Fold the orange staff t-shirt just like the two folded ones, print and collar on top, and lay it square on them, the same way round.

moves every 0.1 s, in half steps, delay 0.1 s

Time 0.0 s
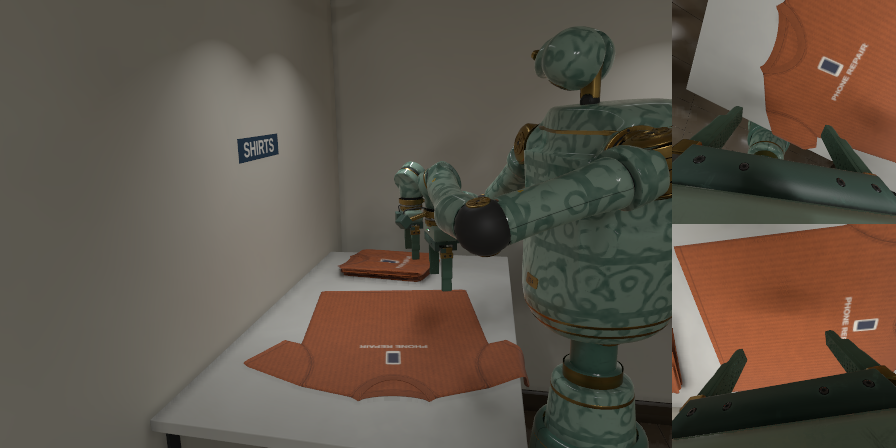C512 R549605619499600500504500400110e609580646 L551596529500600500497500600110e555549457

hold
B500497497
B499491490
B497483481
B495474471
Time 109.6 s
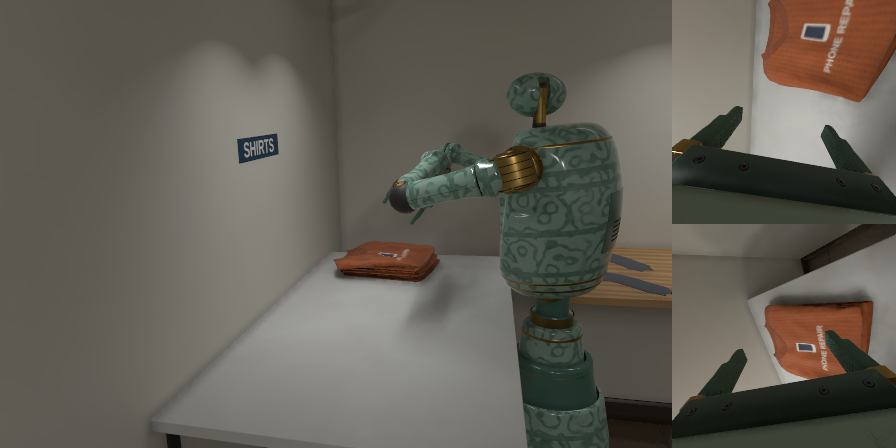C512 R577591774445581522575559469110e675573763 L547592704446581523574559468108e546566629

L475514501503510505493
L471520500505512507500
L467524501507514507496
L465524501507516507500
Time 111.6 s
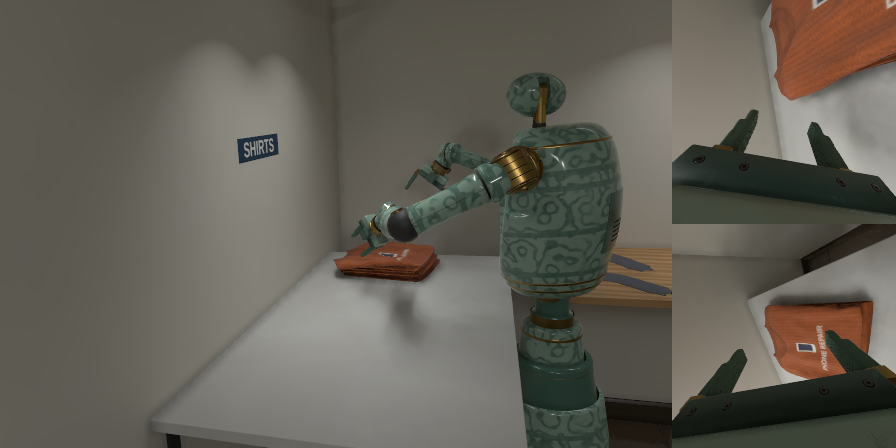C512 R577591774445581522575559469110e675573763 L511622708453559566534581452065e541580600

L481540514508514502497
L481540514506514501500
L481540514505516503496
L483538515505516503500
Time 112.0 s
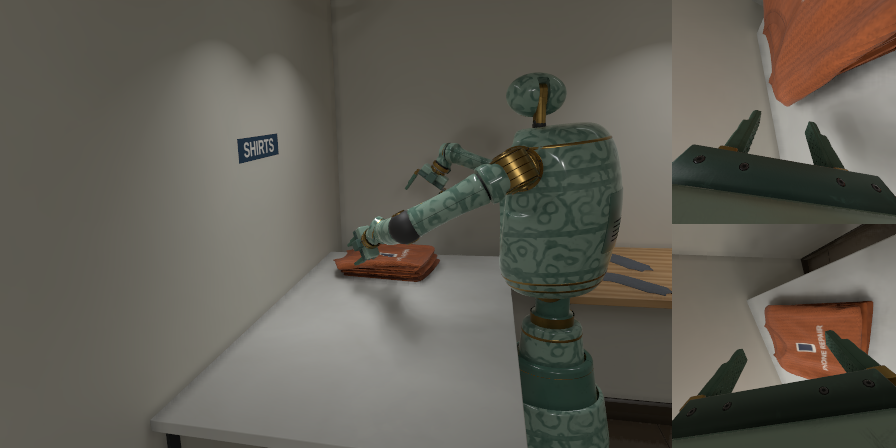C512 R577591774445581522575559469110e675573763 L506631711460555573526584452058e543581603

L481538512505514503500
L483534511505512503500
L488528510506510501496
L490518508504508501500
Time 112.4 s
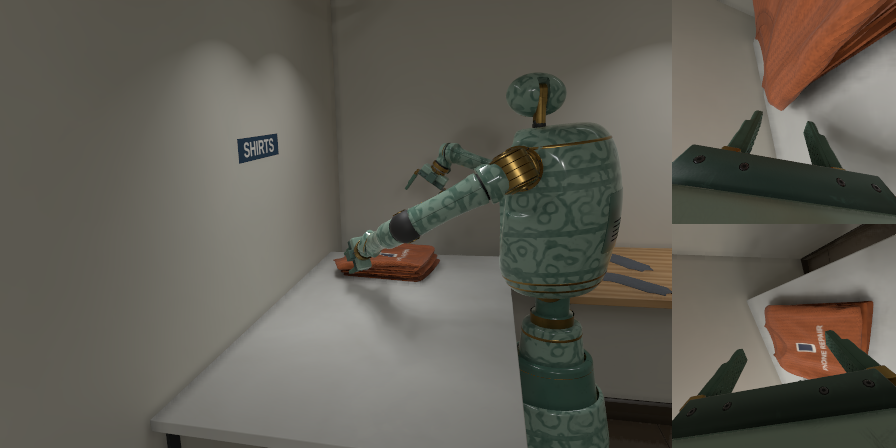C512 R577591774445581522575559469110e675573763 L503639714466551579520586454054e544582608

L491512504
L498506502500502500500
hold
hold
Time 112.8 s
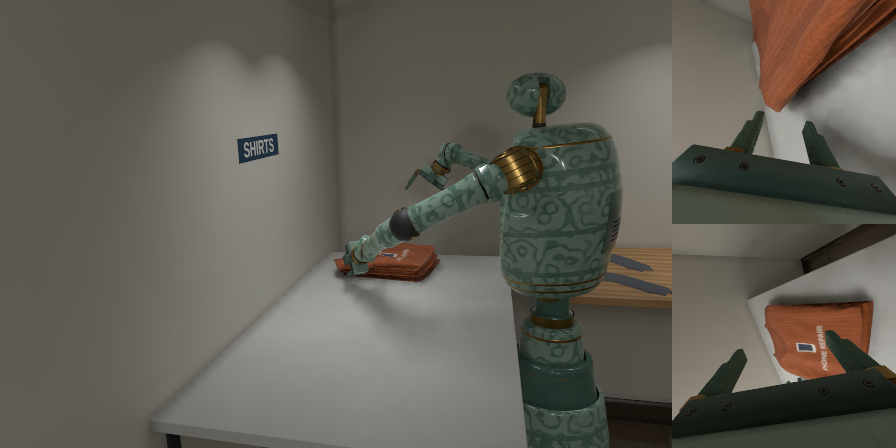C512 R577591774445581522575559469110e675573763 L502641715468550580519587454054e544581610

hold
L498498502
L497500505500500500503
L498500508
L498500510
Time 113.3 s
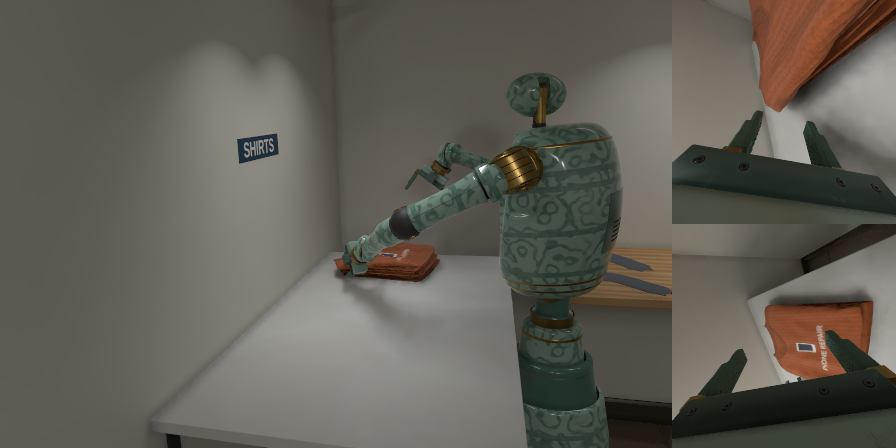C512 R577591774445581522575559469110e675573763 L501641716468550580519587454057e544580612

L495502513
L495502515500500500505
L496502518
L495502515
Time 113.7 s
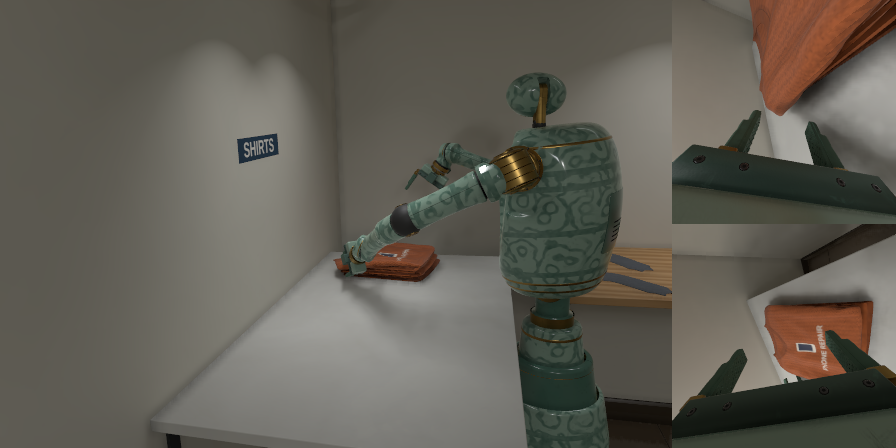C512 R577591774445581522575559469110e675573763 L500642719468550581519587454062e546579618

L495502515
L496502518
L498500518
L503498517500500500503
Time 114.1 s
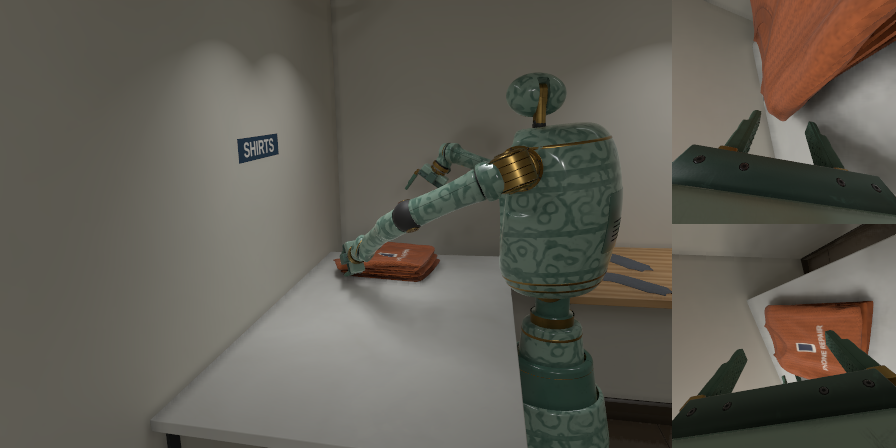C512 R577591774445581522575559469110e675573763 L499642723468550581519587454062e548578625

L505498515
L505498515
L505500517
L505498517
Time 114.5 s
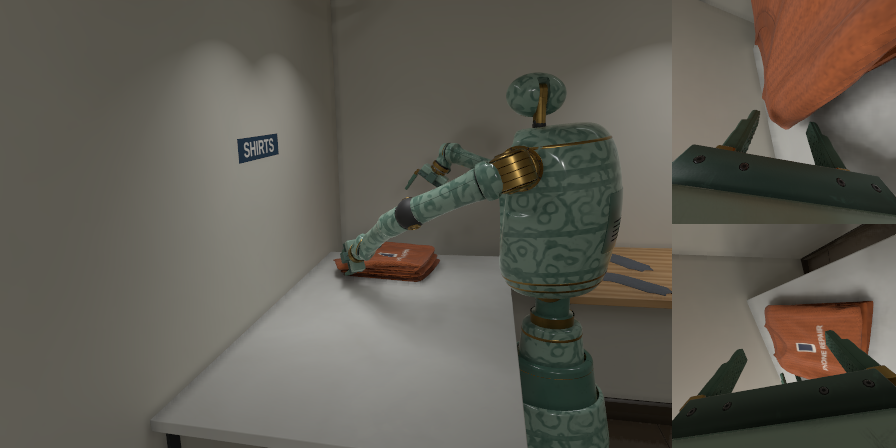C512 R577591774445581522575559469110e675573763 L500642727468550581519587454065e551577630

L503494513
L502490509
L503486505
L504482503
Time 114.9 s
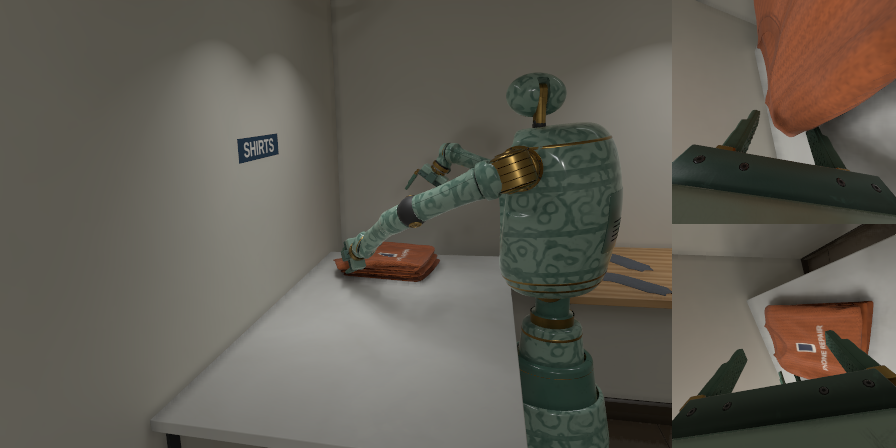C512 R577591774445581522575559469110e675573763 L501640729468550581519587454065e551576632

L502480502
L500480502
L504482503
L505482505
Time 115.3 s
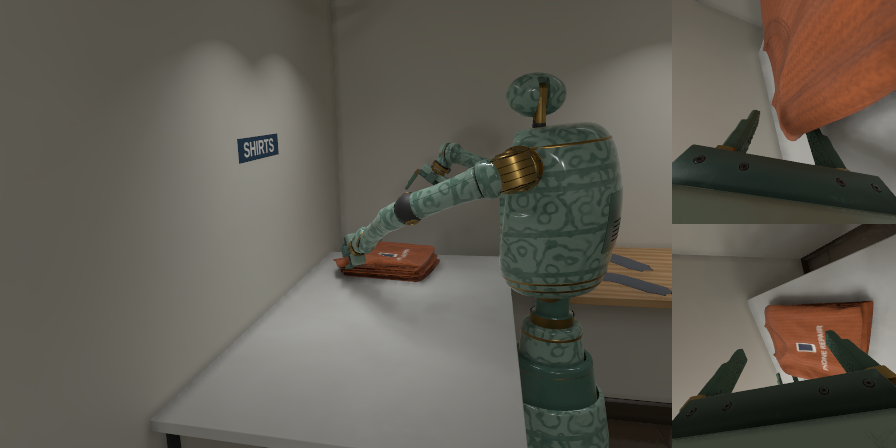C512 R577591774445581522575559469110e675573763 L501637730468550581519587454065e549573630

L505484507
L504484509
L506488511
L505490513
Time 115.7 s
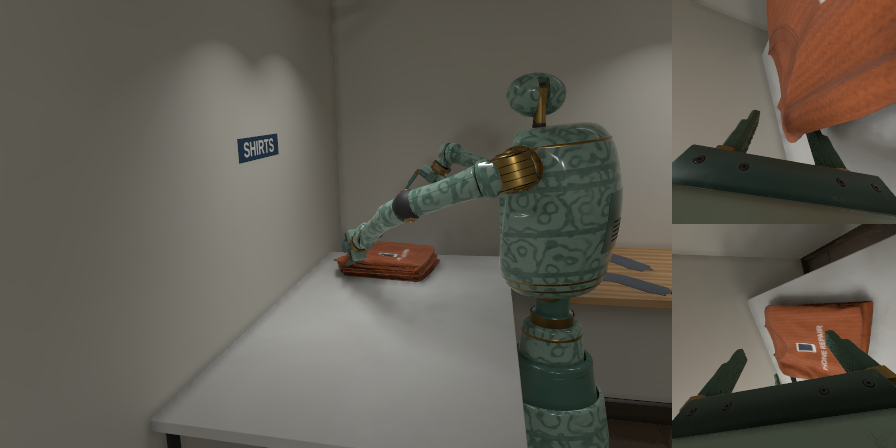C512 R577591774445581522575559469110e675573763 L502634732468550581519587454065e549571631

L507494516
L509496516
L507496516
L507496516
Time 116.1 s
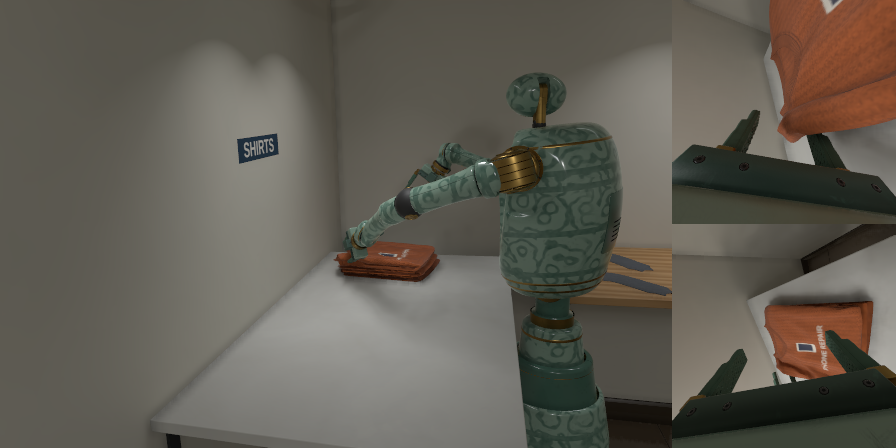C512 R577591774445581522575559469110e675573763 L504633736468550581519587454065e551570635

L505498513
L506498511
L504496509
L501498504
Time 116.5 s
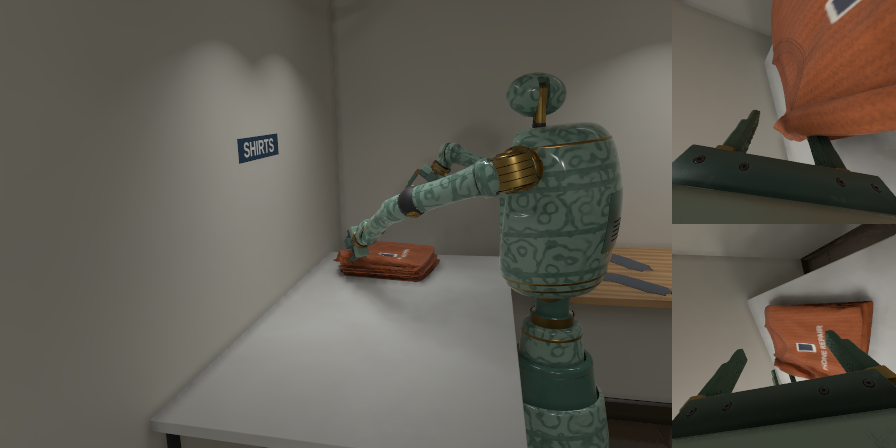C512 R577591774445581522575559469110e675573763 L505632738468550581519587454065e554570639

L502498502
hold
hold
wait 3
L504500503
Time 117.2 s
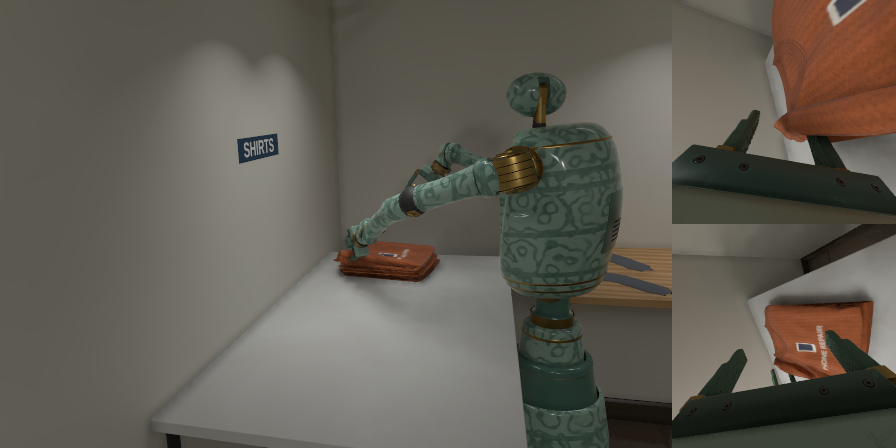C512 R577591774445581522575559469110e675573763 L505632739468550581519587454065e554570639

L505500507
L504500509
L504498509
L504498509500498502500
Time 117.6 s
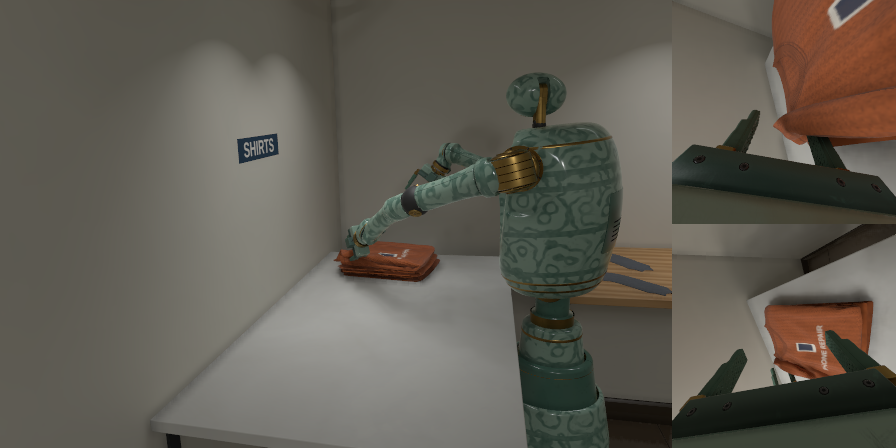C512 R577591774445581522575559469110e675573763 L506632741468550581518587454065e557570642

L504498509
L506500509498500500500
L505500507
hold
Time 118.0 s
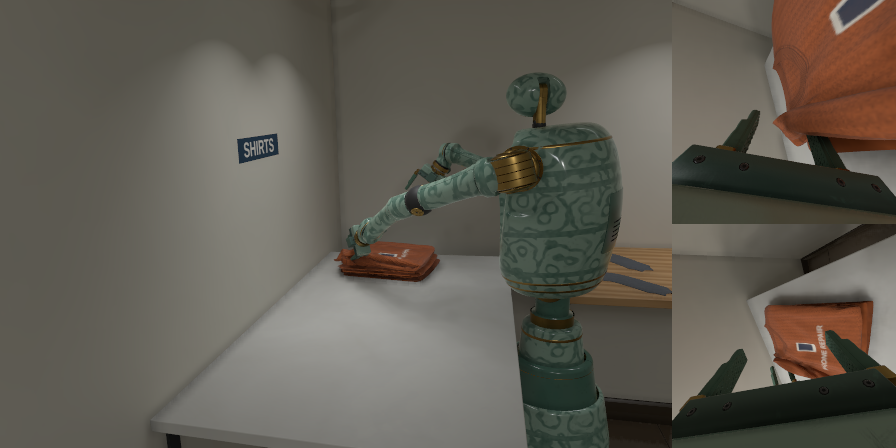C512 R577591774445581522575559469110e675573763 L507632743468550580518586453065e560571645

hold
L500498500
hold
hold
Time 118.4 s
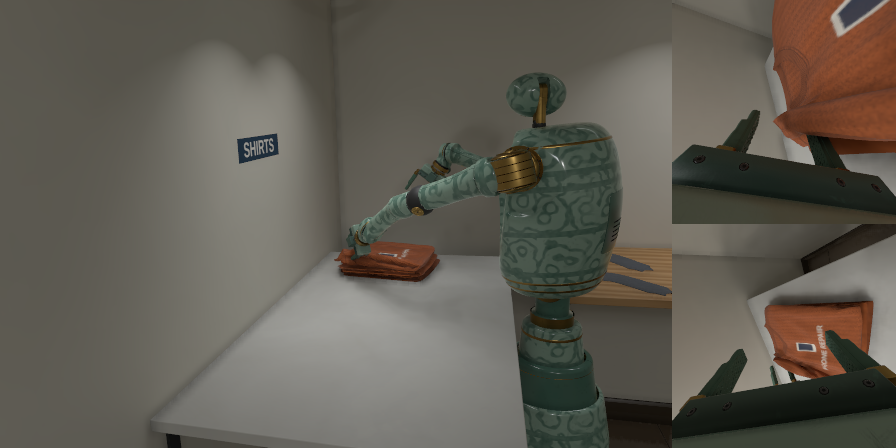C512 R577591774445581522575559469110e675573763 L507632743468550580519586453065e560571646

hold
L499502494
L498502489500500500497
L496500489
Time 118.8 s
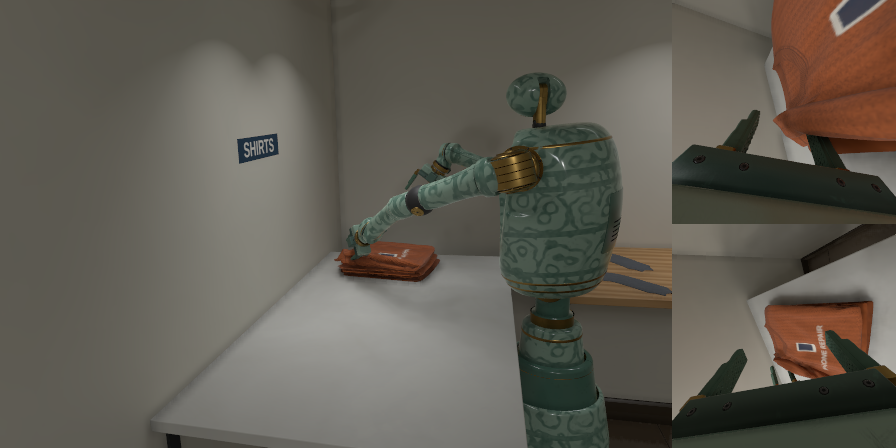C512 R577591774445581522575559469110e675573763 L506633742468550580519586453064e559570644

L496500489
L498500487502500500500
L497500487
L495500487
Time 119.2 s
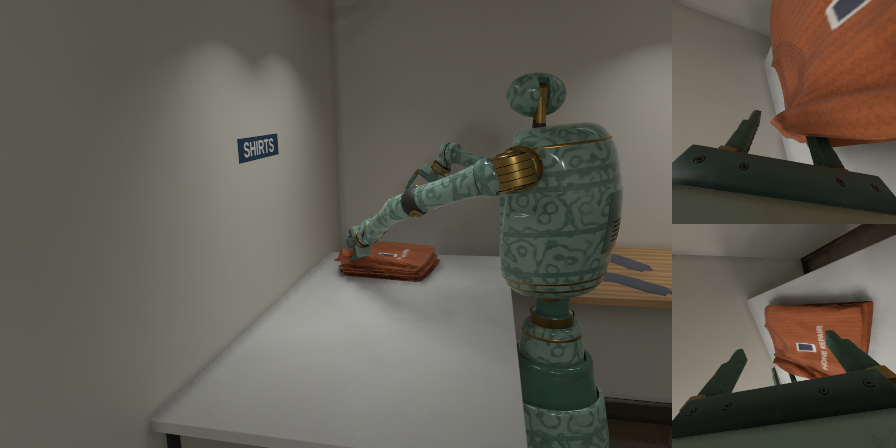C512 R577591774445581522575559469110e675573763 L505633739467550580518587454062e555571640

L498502489
L498502489
L497500487500500500497
L497500487
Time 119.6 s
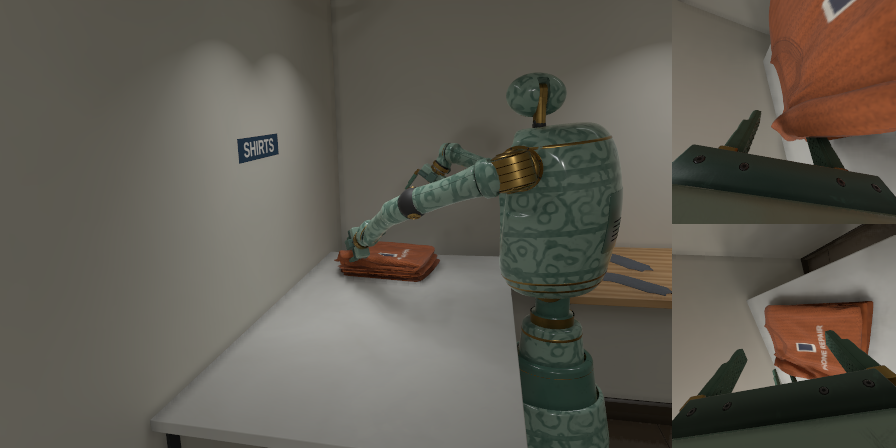C512 R577591774445581522575559469110e675573763 L504633737467550580518587454060e552571636

L496500489
L496500489
L498500489
hold
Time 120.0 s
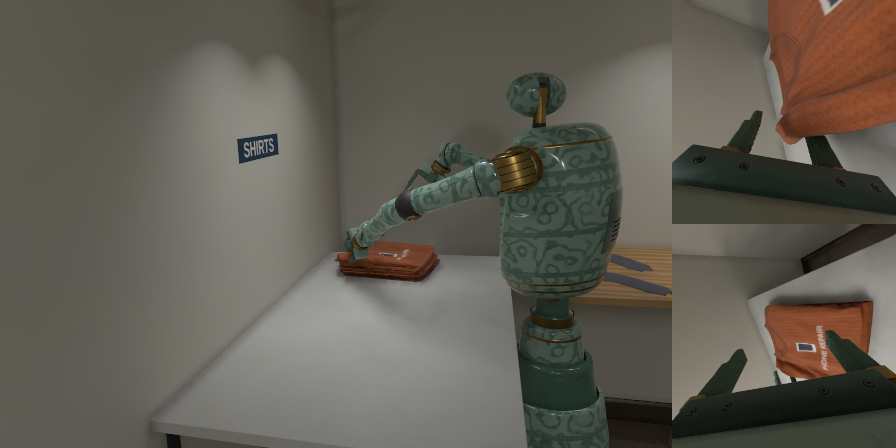C512 R577591774445581522575559469110e675573763 L503634735467550580518587454059e550572633

hold
hold
hold
L495508476500502500500
L490514451500502498503
